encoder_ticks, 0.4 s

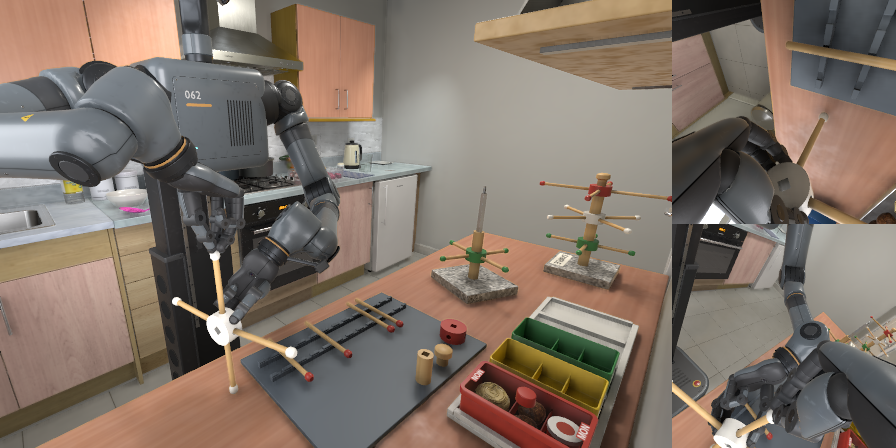R joints 18 76 -22 110 -68 78 106, 406 -205 289, 1 1 -100, -17 99 1, 0, tips 16 43 123, 24 52 125, 6 50 124, -13 40 63. L joints 22 13 -46 86 -113 61 -2, 403 -195 137, 37 -89 -28, 71 8 69, 45, tips 17 -13 124, 26 -75 124, 6 -75 125, -14 -43 56. Torso joints 832. Base. Camera 873 -457 474, -62 72 -30, 76 65 0
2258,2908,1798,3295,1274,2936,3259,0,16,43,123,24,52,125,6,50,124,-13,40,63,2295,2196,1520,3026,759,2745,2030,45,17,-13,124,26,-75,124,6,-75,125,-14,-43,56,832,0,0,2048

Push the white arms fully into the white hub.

2264,2915,1804,3299,1284,2944,3267,0,17,47,121,23,47,123,6,49,123,-13,40,63,2295,2195,1520,3024,760,2744,2029,30,21,-55,111,25,-53,118,5,-52,117,-14,-43,56,832,0,0,2048
